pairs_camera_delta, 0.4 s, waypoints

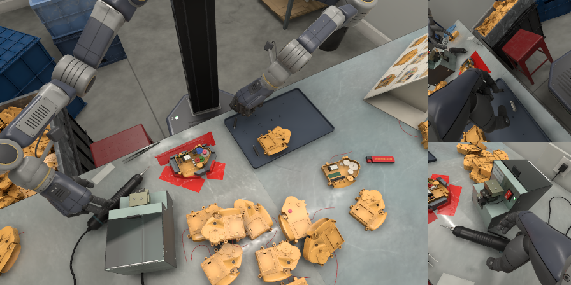R -309 140 696, 17 24 96, 73 62 -28, 60, tips 15 10 124, 23 84 125, 6 85 125, -10 40 66, -21 39 60. L 110 -109 868, 6 50 86, 97 -24 8, 16, tips 17 -25 107, 17 -68 108, 6 -43 75, -10 -40 66, -21 -39 60. Base. Camera 738, -4 -51 -86

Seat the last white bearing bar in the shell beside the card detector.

R: position x=+0 y=+0 z=+0 grip=+1 thumb thumb_x=+0 thumb_y=+0 thumb_z=+0 index index_x=+1 index_y=+1 index_z=+0 middle middle_x=+0 middle_y=+0 middle_z=+0 ring ring_x=+0 ring_y=+0 ring_z=+0 little little_x=+0 little_y=+0 little_z=+0 | L: position x=+10 y=-3 z=+11 rotation rx=-0.3 ry=+1.0 rz=+1.0 grip=+1 thumb thumb_x=+0 thumb_y=+0 thumb_z=+0 index index_x=+0 index_y=+0 index_z=+0 middle middle_x=+0 middle_y=+0 middle_z=+0 ring ring_x=+0 ring_y=-1 ring_z=+0 little little_x=+0 little_y=+0 little_z=+0 | base forward=+0 left=+0 turn_left=+0.0
